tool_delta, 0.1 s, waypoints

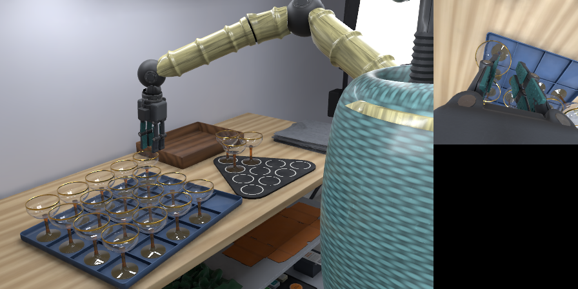R -223 476 1352, -8 99 6, 81 10 -57, 36. Camera 631, -1 34 94, 100 3 0

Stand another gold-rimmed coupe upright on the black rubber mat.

R498500502500499501500
